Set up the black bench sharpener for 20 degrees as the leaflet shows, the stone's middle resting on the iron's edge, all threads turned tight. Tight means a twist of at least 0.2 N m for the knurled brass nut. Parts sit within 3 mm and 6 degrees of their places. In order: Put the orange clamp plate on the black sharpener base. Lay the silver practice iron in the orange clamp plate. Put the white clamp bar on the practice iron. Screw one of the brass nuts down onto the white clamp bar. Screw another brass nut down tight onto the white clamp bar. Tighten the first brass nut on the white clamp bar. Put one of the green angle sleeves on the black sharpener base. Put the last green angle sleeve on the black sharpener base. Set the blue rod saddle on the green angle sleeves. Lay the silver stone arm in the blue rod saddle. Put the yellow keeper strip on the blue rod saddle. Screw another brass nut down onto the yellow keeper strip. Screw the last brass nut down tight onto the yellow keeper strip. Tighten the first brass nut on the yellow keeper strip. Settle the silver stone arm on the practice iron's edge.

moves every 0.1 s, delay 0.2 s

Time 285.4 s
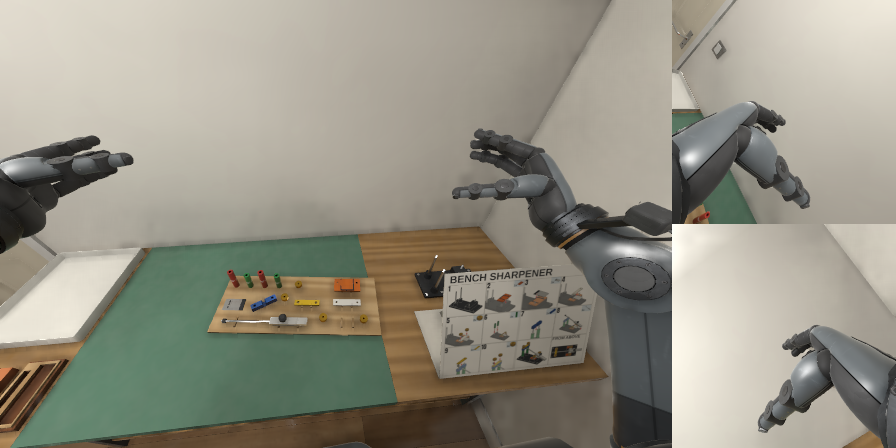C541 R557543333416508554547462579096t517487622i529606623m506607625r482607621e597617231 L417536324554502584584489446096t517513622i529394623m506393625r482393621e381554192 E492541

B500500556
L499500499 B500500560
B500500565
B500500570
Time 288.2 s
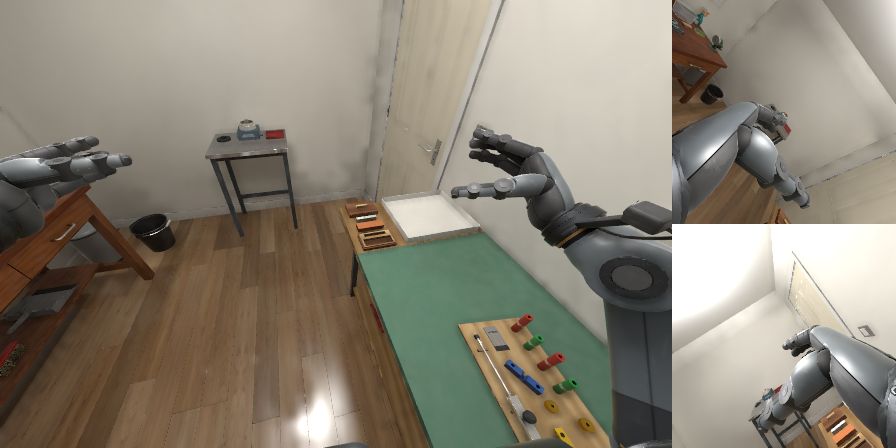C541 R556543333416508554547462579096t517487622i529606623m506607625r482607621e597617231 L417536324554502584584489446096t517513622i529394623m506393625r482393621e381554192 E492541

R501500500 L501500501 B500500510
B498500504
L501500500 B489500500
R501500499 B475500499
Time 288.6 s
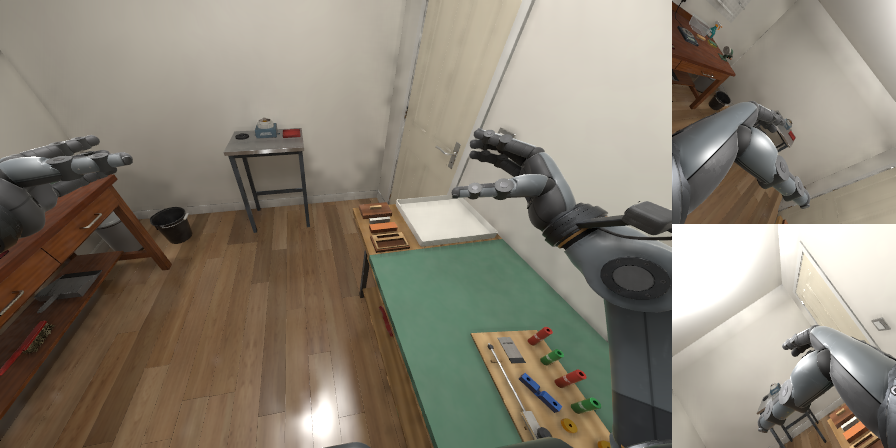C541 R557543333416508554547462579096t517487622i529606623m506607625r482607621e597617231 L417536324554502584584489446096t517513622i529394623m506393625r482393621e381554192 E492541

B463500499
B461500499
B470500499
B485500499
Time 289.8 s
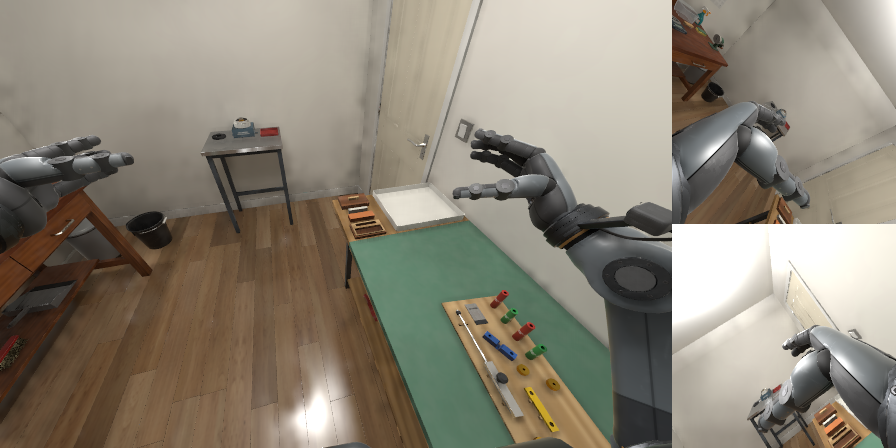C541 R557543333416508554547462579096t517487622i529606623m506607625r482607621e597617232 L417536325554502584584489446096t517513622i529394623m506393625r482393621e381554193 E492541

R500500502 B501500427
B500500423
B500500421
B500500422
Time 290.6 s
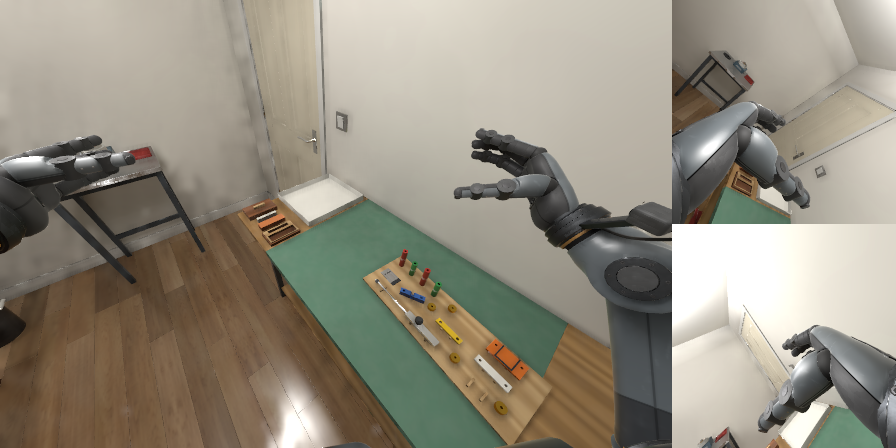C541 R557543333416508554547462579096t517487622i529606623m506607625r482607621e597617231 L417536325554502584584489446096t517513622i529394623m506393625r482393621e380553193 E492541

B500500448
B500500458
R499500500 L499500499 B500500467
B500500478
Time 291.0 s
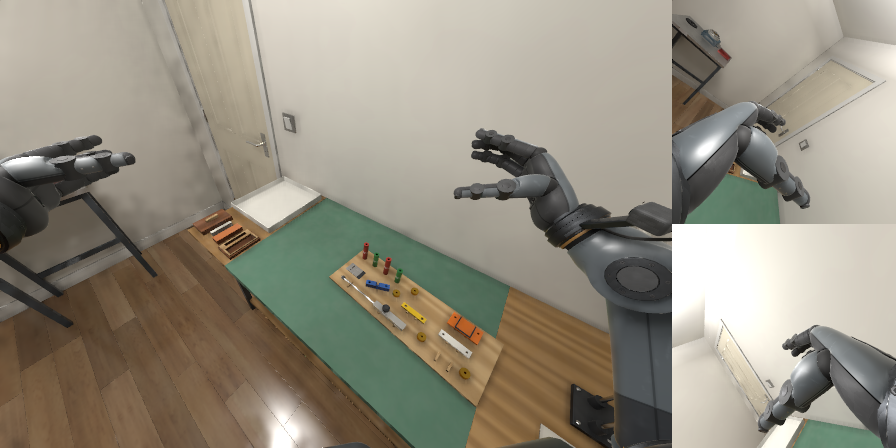C541 R557543333416508554547462580096t517487622i529606623m506607625r482607621e597617231 L417536325554502584584489446096t517513622i529394623m506393625r482393621e380553193 E492541

R498500500 B500500489
R498500500 L498500499
hold
hold
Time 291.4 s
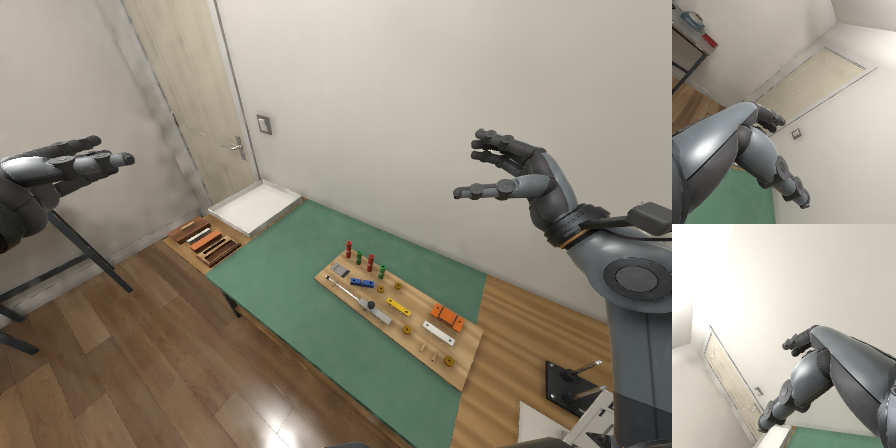C541 R557543333416508554547462580096t517487622i529606623m506607625r482607621e597617231 L417536325554502584584489446096t517513622i529394623m506393625r482393621e381554192 E492541

hold
hold
E497500
E480503
E451507
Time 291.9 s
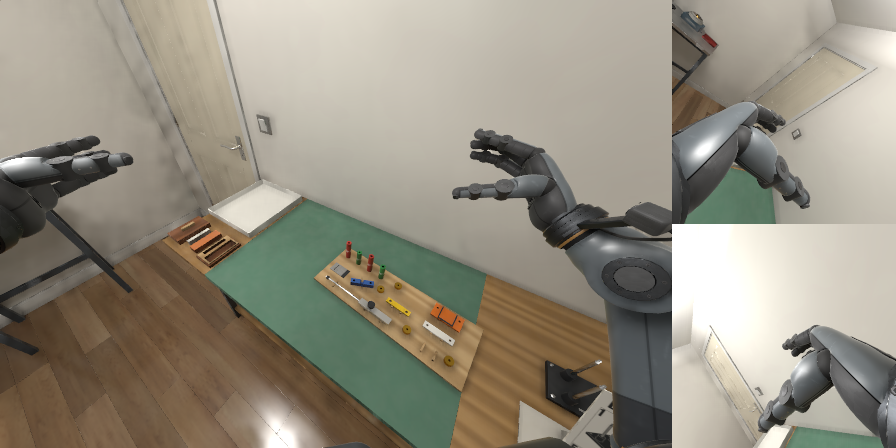C541 R557543333416508554547462579096t517487622i529606623m506607625r482607621e597617231 L417536324554502584584489446096t517513622i529394623m506393625r482393621e381554192 E492541

E417511
E389515
E374517
E375517
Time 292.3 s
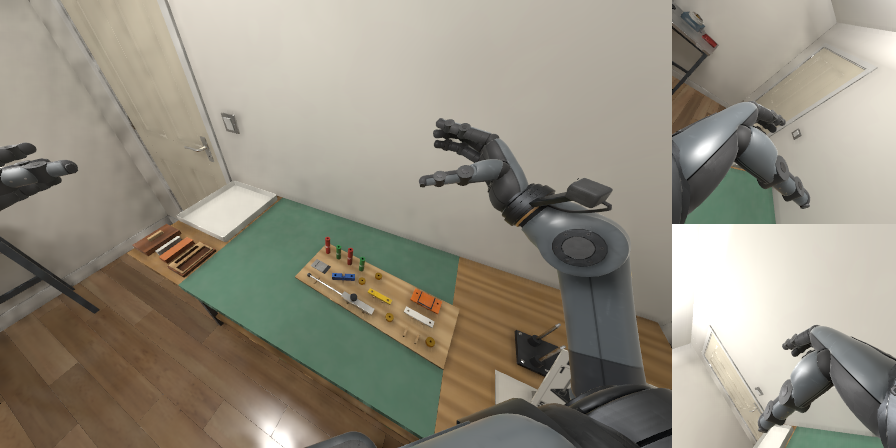C542 R538543341408508539533462586096t517487622i529606623m506607625r482607621e595616248 L401536308539502592592489462096t517513622i529394623m506393625r482393621e389553172 E482542

E391514
E423510
hold
hold
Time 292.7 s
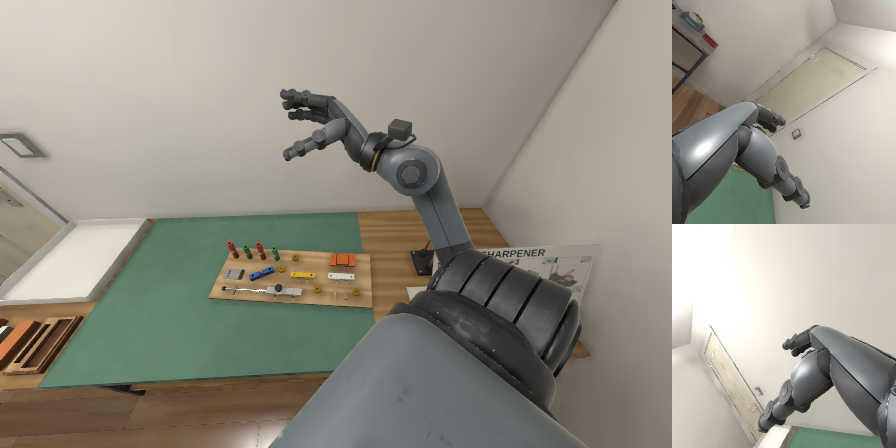C546 R475541343401508486484462591096t517487622i529606623m506607625r482607621e572615292 L374534246486502599598489514096t517513622i529394623m506393625r482393621e433552122 E452547

hold
hold
hold
hold
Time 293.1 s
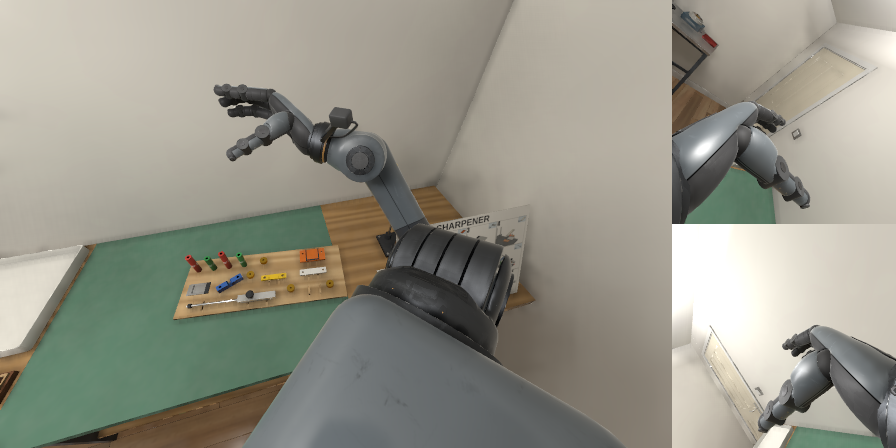C547 R459541338404508472471462588096t517487622i529606623m506607625r482607621e562614302 L373534227472502596595489528096t517513622i529394623m506393625r482393621e449551113 E443548

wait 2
Rr501494501
Rr503467498
Rr505439475
Rr504445454
Rr502469451
Rr500492472
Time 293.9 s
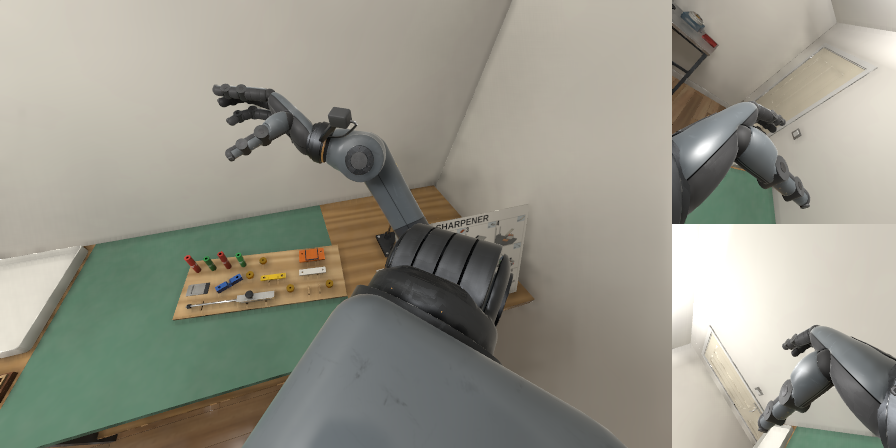C547 R458541338404508472471462588096t517487622i529606623m506607625r485571618e562614302 L373534227472502596595489528096t517513622i529394623m506393625r482393621e449551113 E443548

Rr500498491
Rr500500495
R500496500499500499500t500505501i500496501m500495500
R501489501497500497500t500510502i499490501m500489500
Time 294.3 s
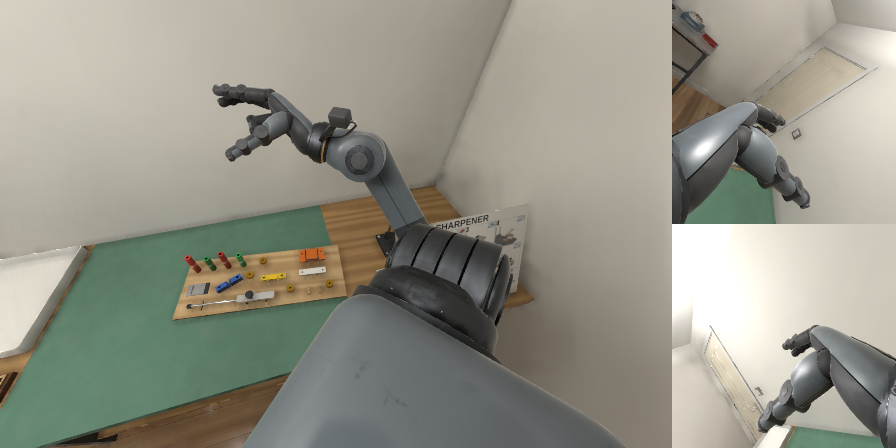C547 R458541338404508472471462588096t517487622i529606623m506607625r487540571e562614302 L373534227472502596595489528096t517513622i529394623m506393625r482393621e449551113 E443548

R501488501495501493500t500513502i499489501m500488500
R502494502492503490500t500512501i499488500m500488500
R503501503490504488500i499489500m500488500
R503506503489504487500i499491500m500490500
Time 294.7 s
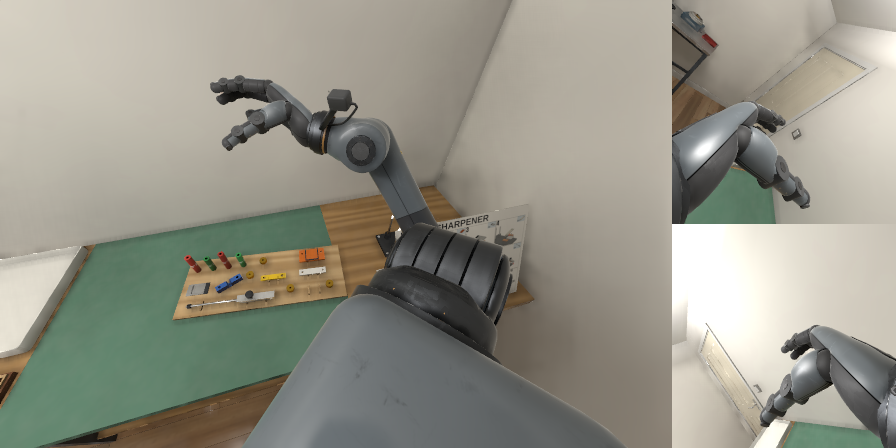C547 R459537339405512472470468590086t517495623i528596625m506597625r487540567e562610309 L373534227472502596595489528096t517513622i529394623m506393625r482393621e449551113 E443548

R503508503489505487500m500495500
R503509503489505487500t500502498m500497500
R502510503489506487500t500500499m500499500
R502509503489507487500t500507500i500494499m500494499r500500499
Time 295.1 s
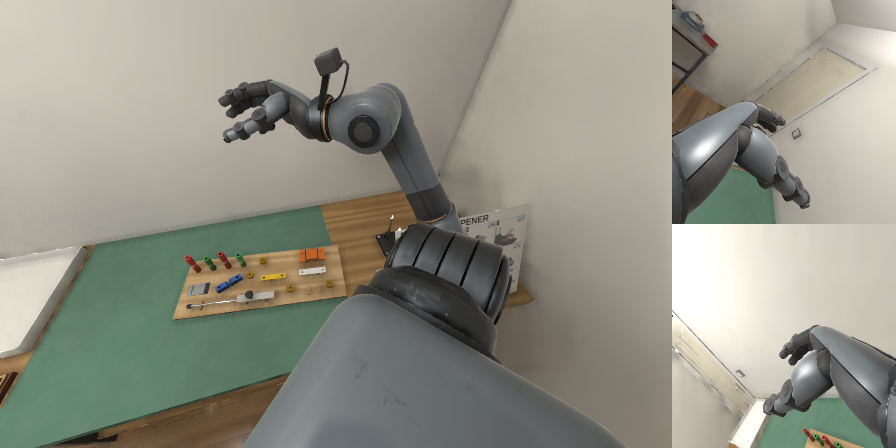C547 R460540340407526475471488595065t517504624i527585625m506585625r487540567e566601319 L373534227472502596595489528096t517513622i529394623m506393625r482393621e449551113 E443548

R503509503489507487500t500501500i500499500m500499500r500499500
R503509503489507487500t500503500i500499500m500499500r500499500
R502509503490508487500t500502500i500503501m500503501r500500501
R502509503490508487500i500502500m500502500
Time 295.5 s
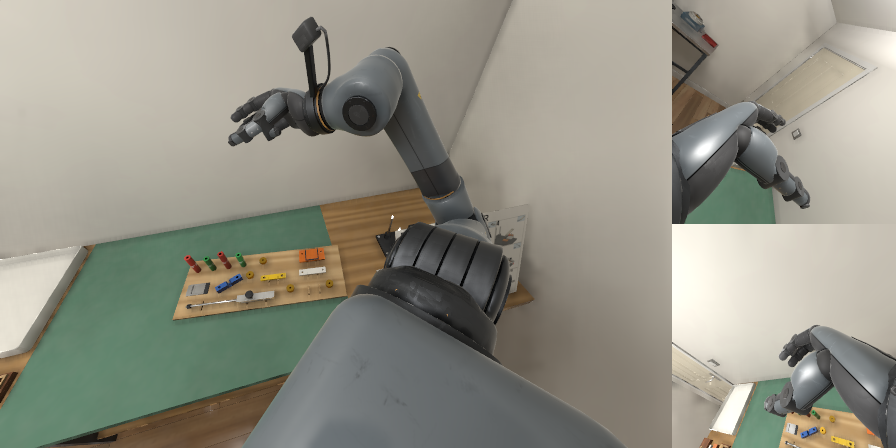C547 R461544341411540478481510598057t517508624i527581624m506581624r487540566e568590327 L373534227472502596595489528096t517513622i529394623m506393625r482393621e449551113 E443548

R502509502490509487500i500501500
R502509503491510488500
R502509503491510488500
R503509502491510488500
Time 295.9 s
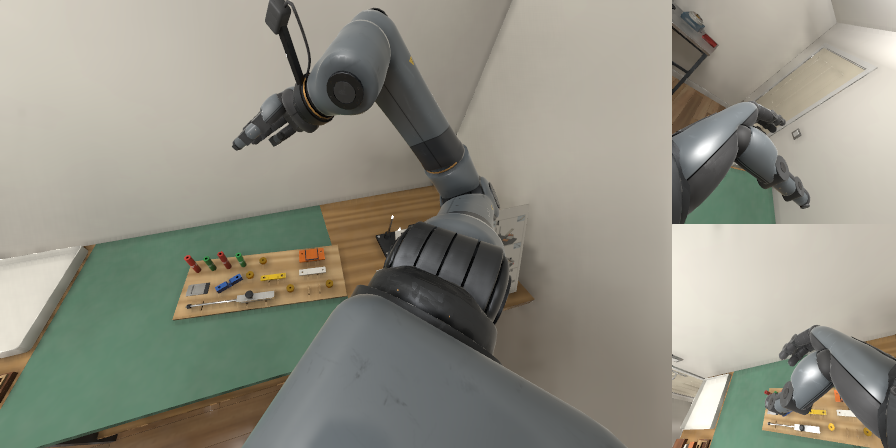C547 R463549343417553482497528596059t517509624i527584625m506584625r487540567e568576334 L373534227472502596595489528096t517513622i529394623m506393625r482393621e449551113 E443548

R503510503491511488500
R502511503492512489500
R502512503492513490500
R503514503491514492500
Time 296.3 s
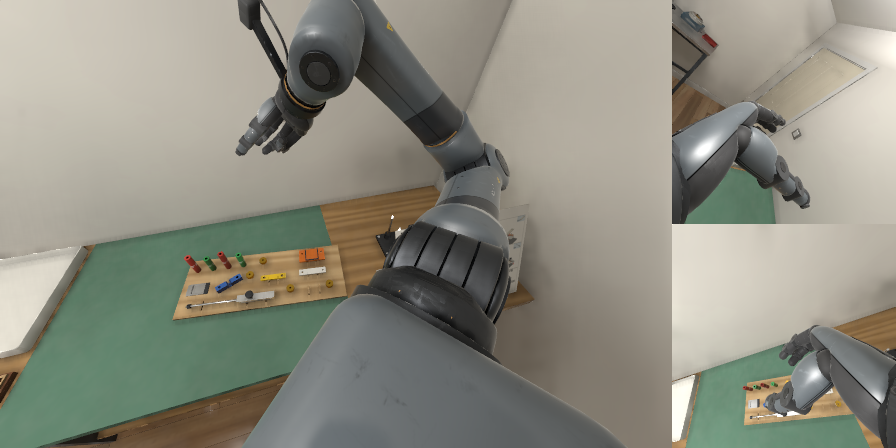C547 R464553344426566487518539590059t517509624i527584625m506584624r487540567e567562339 L373534227472502596595489528096t517513622i529394623m506393625r482393621e449551113 E443548

R503516503491514494500
R503519504491514495500
R504521504491515496500
R504522504491516498500
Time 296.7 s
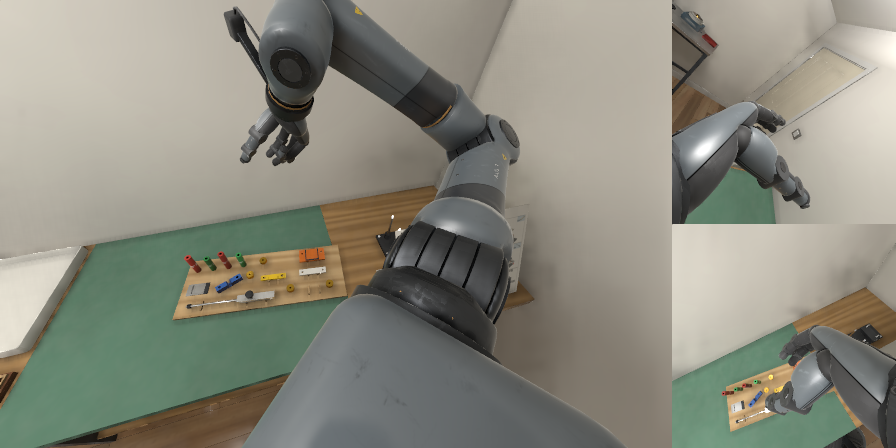C547 R465560346432573492542547578059t517509624i527584625m506584624r487540567e565552340 L373534227472502596595489528096t517513622i529394623m506393625r482393621e449551113 E443548

R503522504492516499500
R503523504491516499500
R504523504491516499500
R504522504491515499500
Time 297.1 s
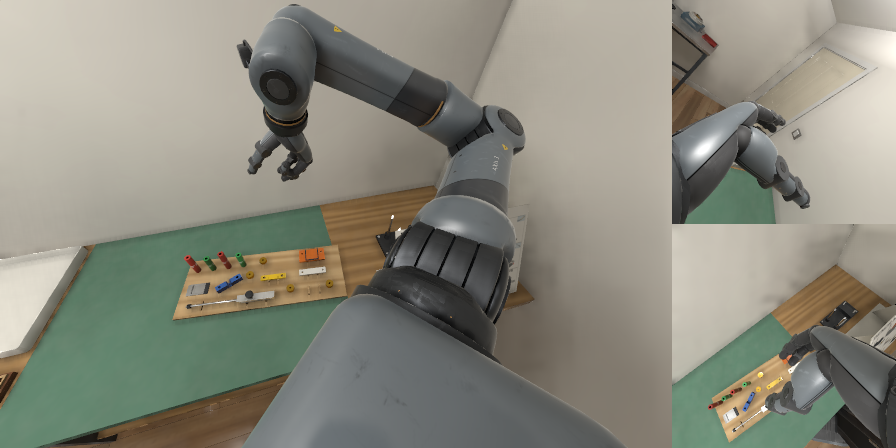C547 R467570348434575498560554559059t517509624i527584625m506584624r487540567e565549340 L373534227472502596595489528096t517513622i529394623m506393625r482393621e449551113 E443548

R504522504491515499500
R504522504492516500500
R503522504492516500500
R503523503491516500500
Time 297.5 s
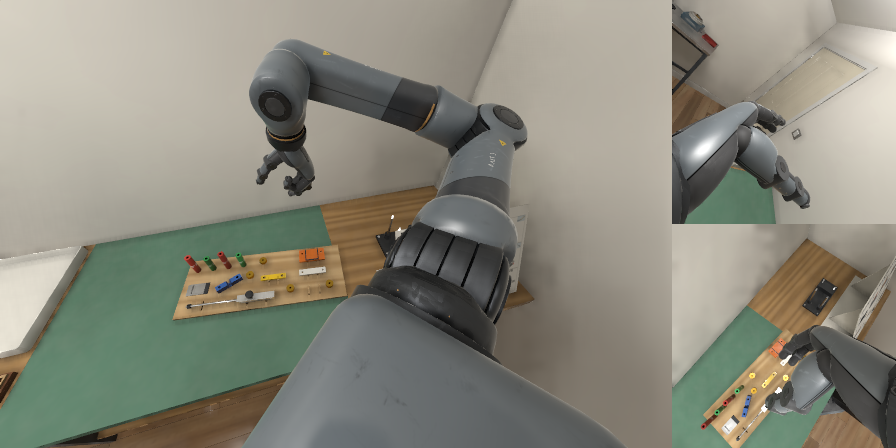C547 R468580350436576503572560535059t517509624i527584625m506584624r487540567e565548340 L373534227472502596595489528096t517513622i529394623m506393625r482393621e449551113 E443548

R504522503491516501500
R504522504492516501500
R504523504492515501500
R504523504492516501500
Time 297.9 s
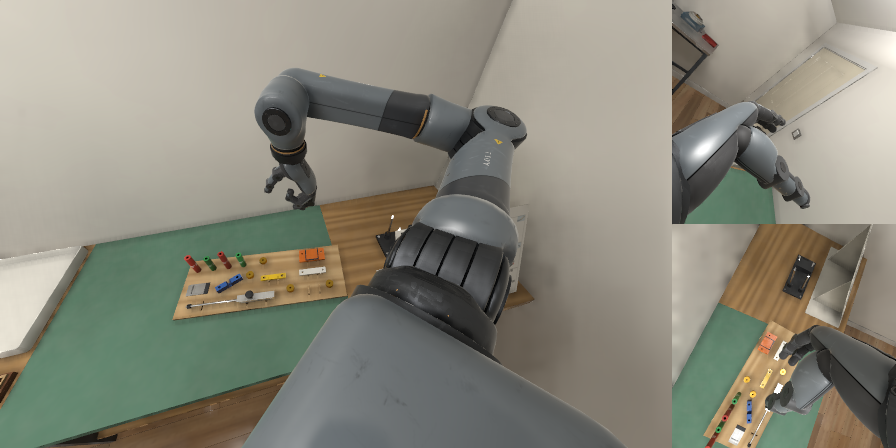C547 R470590352437577509577563507059t517509624i527584625m506584624r487540567e565549340 L373534227472502596595489528096t517513622i529394623m506393625r482393621e449551113 E443548

R503522504492516502500
R503522504492516501500
R503524504491515500500
R502524504490515499500
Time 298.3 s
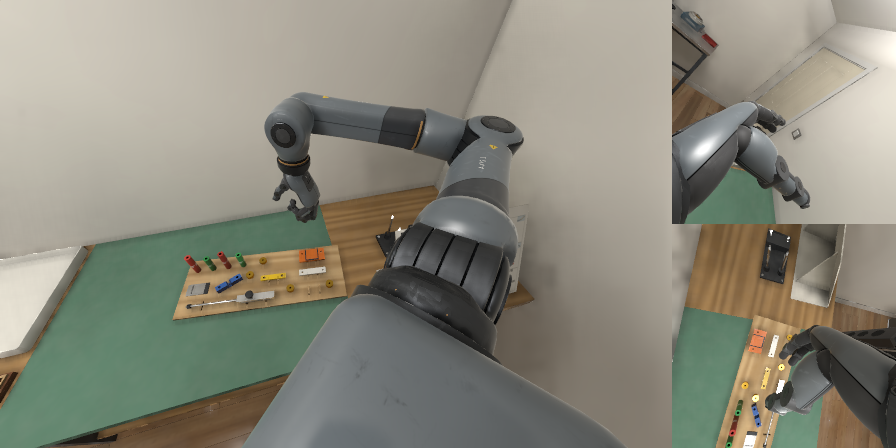C547 R471600354438577515575564481059t517509624i527584625m506584624r487540567e566553340 L373534227472502596595489528096t517513622i529394623m506393625r482393621e449551113 E443548

R503525505490515497500e494513503
R502525506490514495500
R501526505489513494500
R501525505489512493500
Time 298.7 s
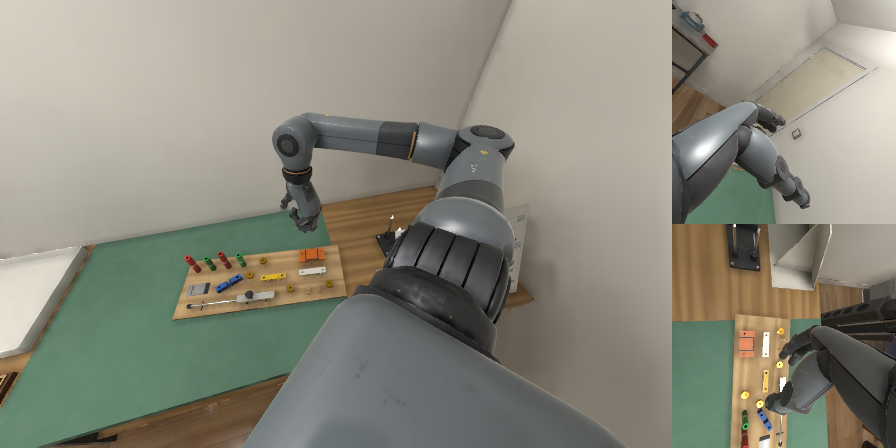C547 R473612356444581518568557455059t517509624i527584625m506584624r487540567e564557341 L373534227472502596595489528096t517513622i529394623m506393625r482393621e449551113 E443548

R502525505490512492500
R502525505491513492500
R501525506492514492500
R501525506492514492500
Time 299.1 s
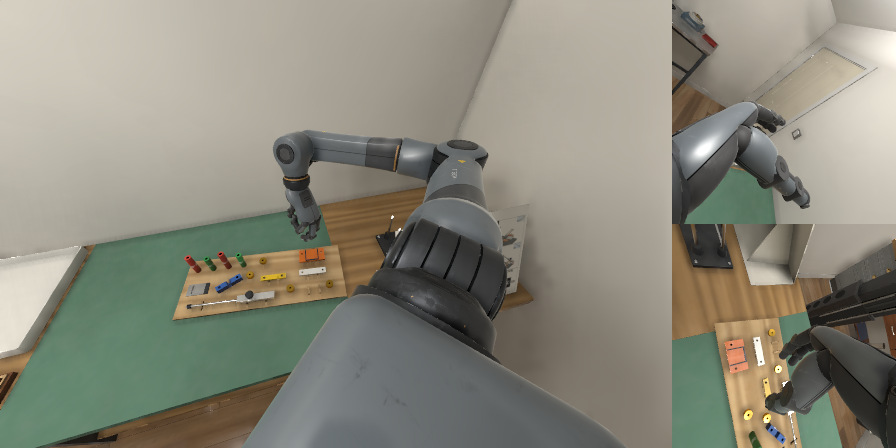C547 R474623358457589513563540434059t517509624i527584625m506584624r487540567e558565343 L373534227472502596595489528096t517513622i529394623m506393625r482393621e449551113 E443548

R502526505492513491500
R501526505493513491500
R501525506493514491500
R501525506494515491500
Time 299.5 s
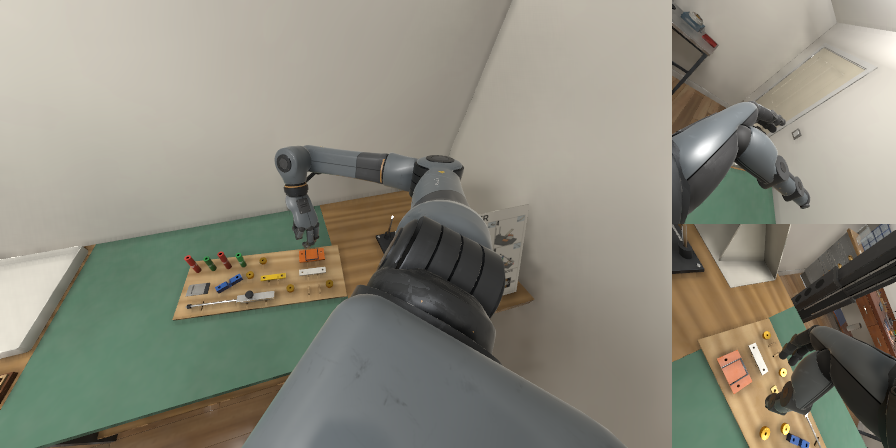C547 R475635360471595509551523417059t517509624i527584625m506584624r487540567e551573344 L373534227472502596595489528096t517513622i529394623m506393625r482393621e449551113 E443548

R501526505495514491500
R501526505496514492500
R501526505496513492500
R501525504497511492500
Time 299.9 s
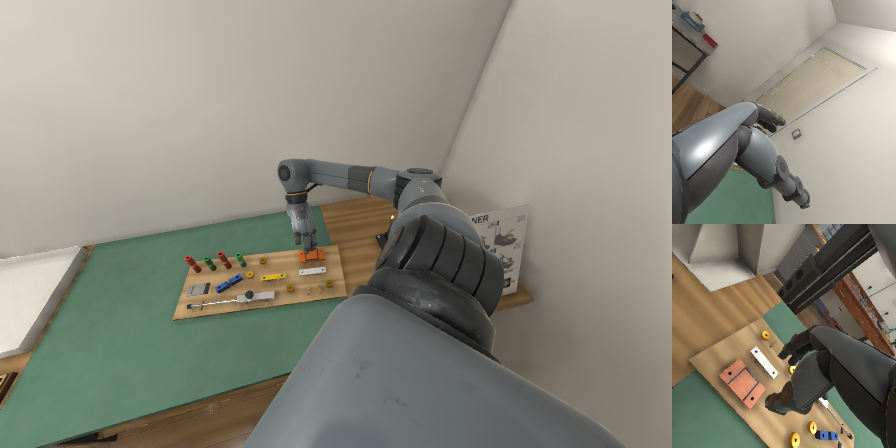C547 R476647362487599504534508406059t517509624i527584625m506584624r487540567e544581344 L373534227472502596595489528096t517513622i529394623m506393625r482393621e449551113 E443548

R501523503498508494500
R501518502499505497500
R500512501
R500507500
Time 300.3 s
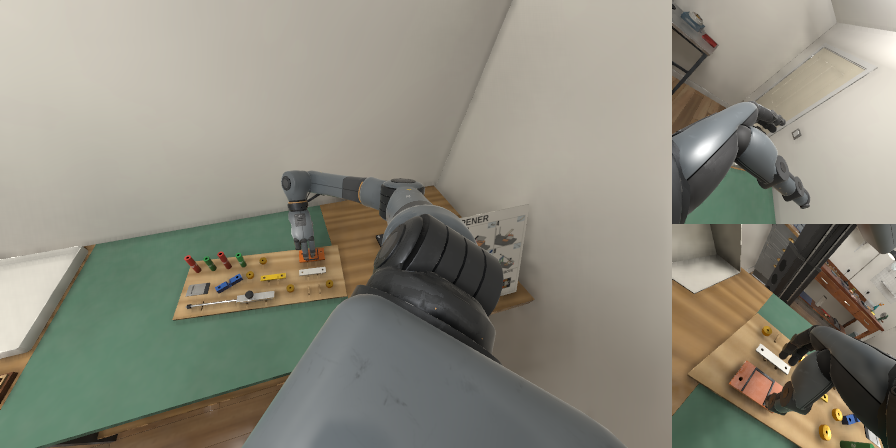C547 R477658364499600500518500402059t517509624i527584625m506584624r487540567e537586343 L373534227472502596595489528096t517513622i529394623m506393625r482393621e449551113 E443548

R500503500
hold
R500500500500501500500
hold
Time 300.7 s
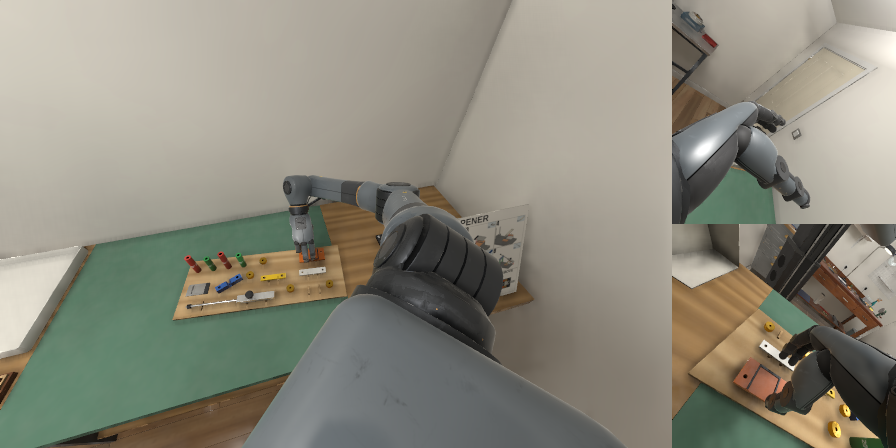C547 R477662364500600500516500401059t517509624i527584625m506584624r487540567e535588342 L373534227472502596595489528096t517513622i529394623m506393625r482393621e449551113 E443548

hold
R503505503500500499500
R506510507501499499500
R505513506
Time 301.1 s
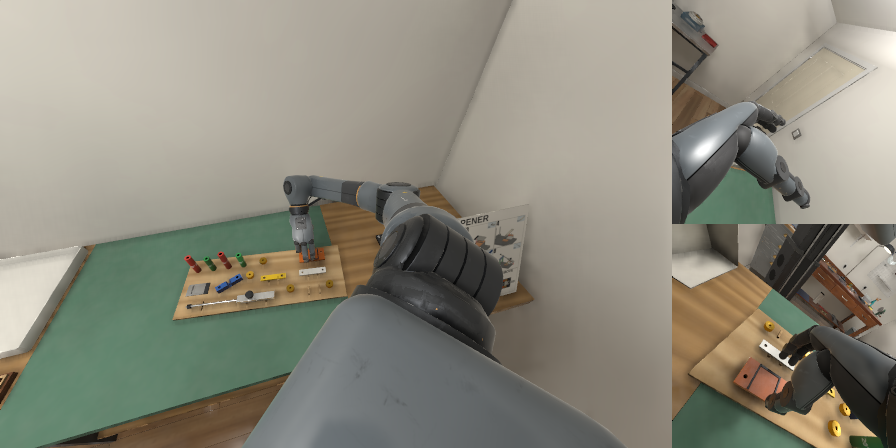C547 R477662364500600500515500401059t517509624i527584625m506584624r487540567e536588342 L373534227472502596595489528096t517513622i529394623m506393625r482393621e449551113 E443548

R503514504
R501513502
R500509501
R500505500
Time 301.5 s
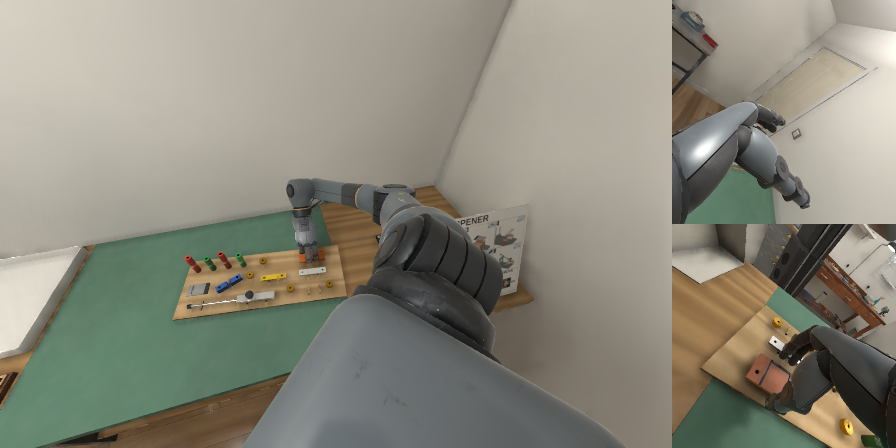C547 R479667366501600500516500401059t517509624i527584625m506584624r487540567e533589342 L373534227472502596595489528096t517513622i529394623m506393625r482393621e449551113 E443548

R500502500
hold
hold
Rt500505500i500495500m500495500
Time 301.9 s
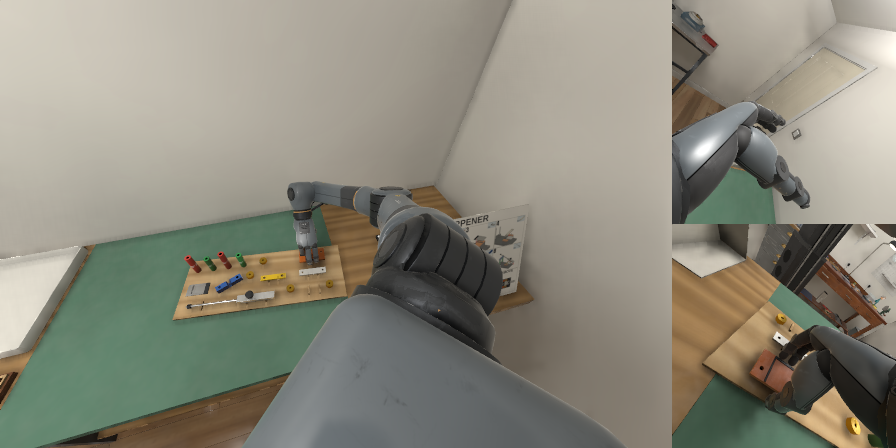C547 R479670367500600500516500401059t517509624i527584625m506584624r487540567e532590341 L373534227472502596595489528096t517513622i529394623m506393625r482393621e449551113 E443548

hold
Rm500495500
Rt500504500i500495500m500495500
Rt500504500i500495500m500495500
Ri500495500m500495500
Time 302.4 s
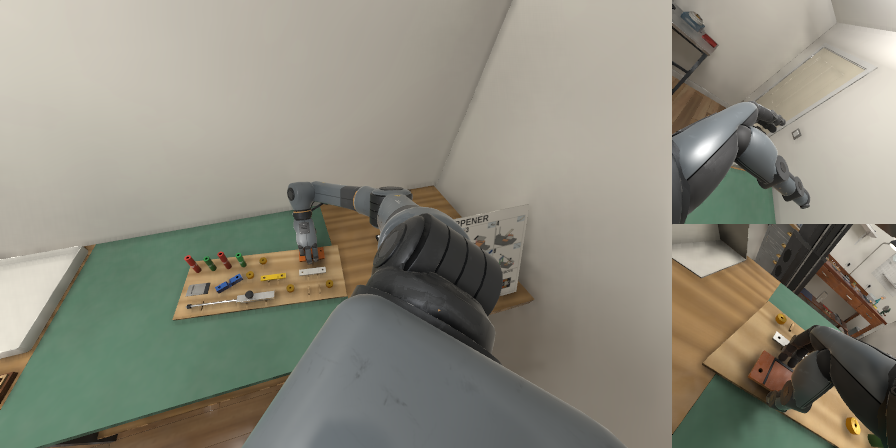C547 R479670367500600501516500401049t517514624i527579625m506579625r487540567e532590341 L373534227472502596595489528096t517513622i529394623m506393625r482393621e449551113 E443548

Rt500499500i500499500m500499500
Rt500506499i500498499m500498499r500500499
Rt500507499i500498499r500500497
Rt500508499i500497499m500497499
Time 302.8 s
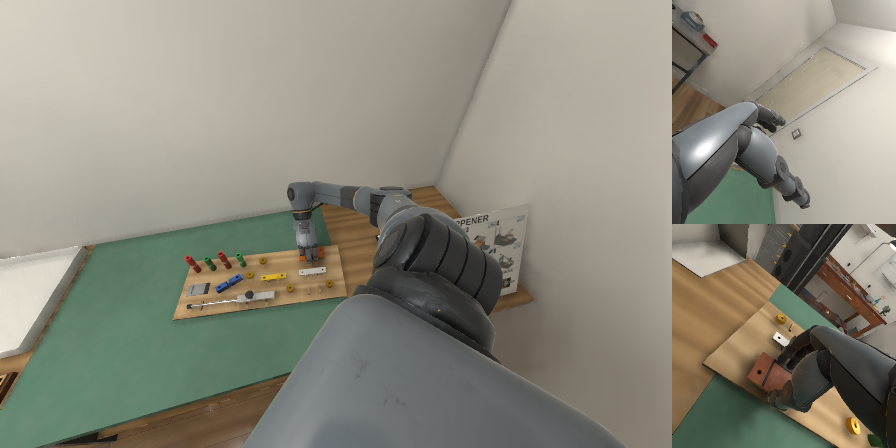C547 R479670367500600501516500401045t517515624i526576625m506576625r487540567e532590341 L373534227472502596595489528096t517513622i529394623m506393625r482393621e449551113 E443548

Ri500496500m500497500r500500497
Rm500497500r500500498
Rt500503500i500496500m500497500r500501498
Rt500504500m500496500
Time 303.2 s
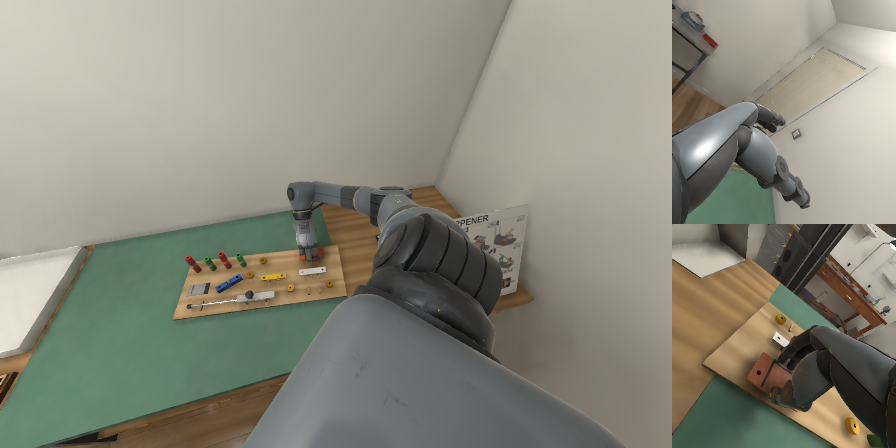C547 R479670367500600501516501401037t517521623i526574624m506574624r487540564e532590342 L373534227472502596595489528096t517513622i529394623m506393625r482393621e449551113 E443548

R500500501i500496500
R501494500500501499500t501506499m500496499r500500499
R503486500502502498500t501508499i500495500m500495499
R507481500504503497500t500507499i500495499m500496499r500500498e517493501
R511480500507505496500t500506499i500495499m500496499
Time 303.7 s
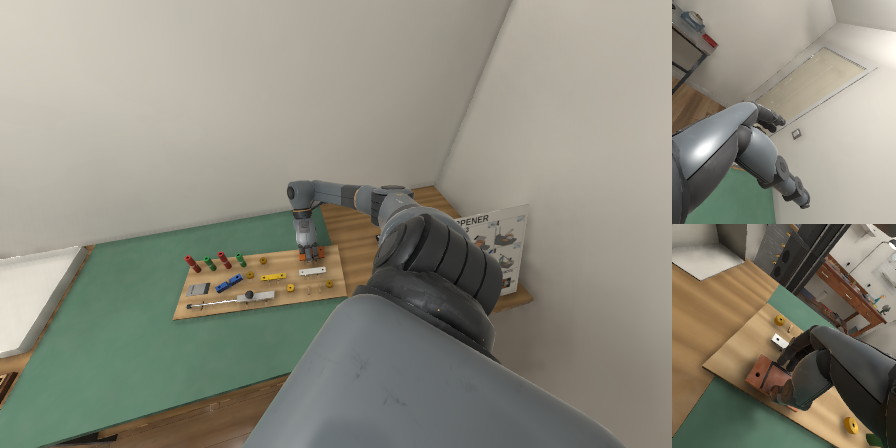C547 R479668367502600501515501401030t517524623i526570625m506570624r487541562e533589341 L373534227472502596595489528096t517513622i529394623m506393625r482393621e449551113 E443548

R514482499509507494500t499498501i500499500m500500501r500499505
R510490499506505496500t500500501i500498501m500497501r500499506
R503498500502502499500t500500501i500498501
Rt500503500i500496500m500496500
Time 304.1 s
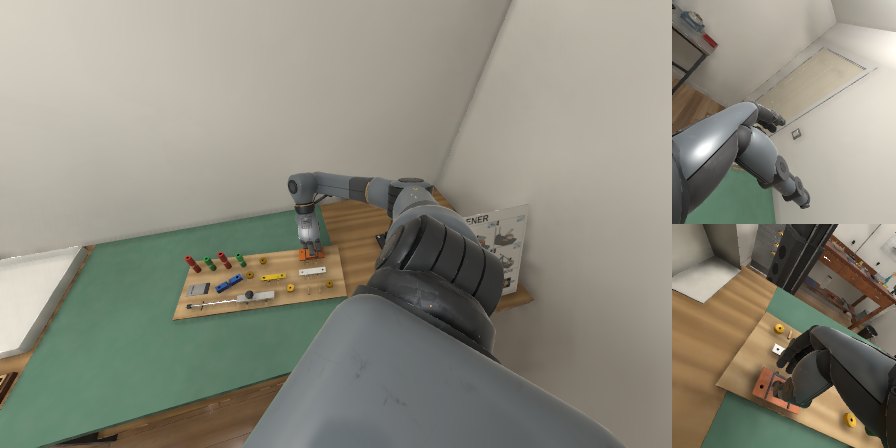C547 R484660367509599512508511401023t517528623i525566624m506568624r487540563e542585343 L373534227472502596595489528096t517513622i529394623m506393625r482393621e449551113 E443548

Rt500504500i500495500m500495500
Ri500495500
Rt500503500i500495500m500495500
Rt500503500i499495500m500495500
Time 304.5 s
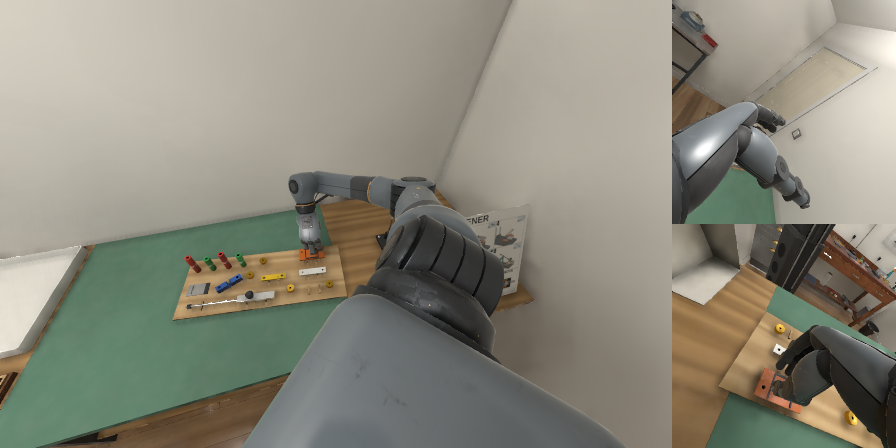C547 R485660367509599513507512401015t517531623i525562625m506562624r487540567e543584342 L373534227472502596595489528096t517513622i529394623m506393625r482393621e449551113 E443548

Rt500503500i500495500m500495500
Rt500503500i499495500m500495500
Rt500503500i499495500m500495500
Rt500503500m500495500
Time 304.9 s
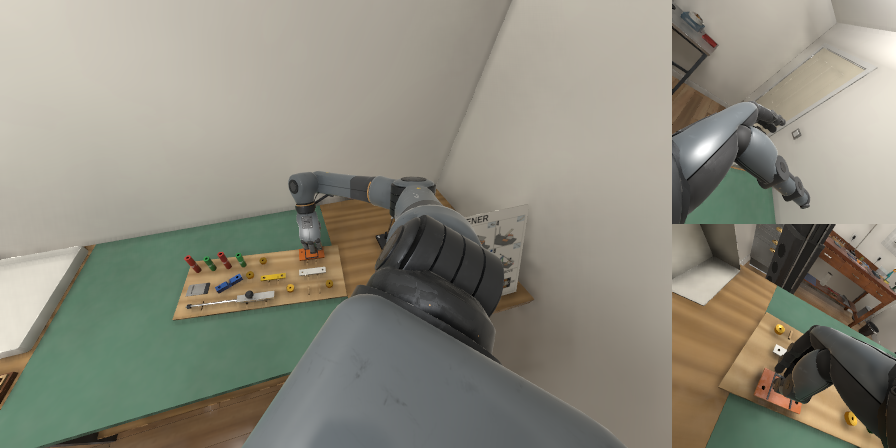C547 R485660367509599513507512401006t517534623i524556625m506557625r487540567e543584343 L373534227472502596595489528096t517513622i529394623m506393625r482393621e449551113 E443548

R500496500501499500500t500496501i501508500m500508500
R500487500502496501500t500490500i502517501m500515500
R501483499502493502500t500484500i502517500m500520500
R501487499504489502500t500482500i502518500m500519500
